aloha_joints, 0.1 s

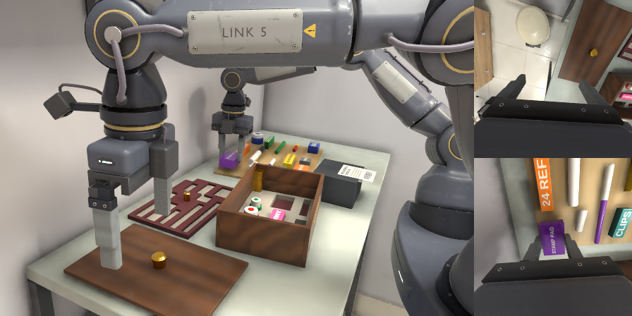R joints 0 51 -2 57 -20 72 100, 622 -245 50, 0 0 -100, -100 9 0, 45. L joints 4 36 -12 54 -13 86 -13, 562 378 177, 0 0 -100, 0 -100 0, 110. Torso joints 369. Base. Camera 361 717 416, 23 -91 -35, -96 -26 5
[0.068, 0.620, -0.207, 0.951, -0.220, 1.498, -0.227, 1.00, -0.003, 0.892, -0.027, 1.000, -0.347, 1.258, 1.753, 0.41, 0.369, 0.000, 0.000, 0.000]

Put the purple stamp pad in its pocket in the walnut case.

[0.068, 0.620, -0.207, 0.952, -0.220, 1.498, -0.227, 1.00, -0.039, 0.841, -0.027, 0.968, -0.338, 1.353, 1.747, 0.39, 0.369, 0.000, 0.000, 0.000]
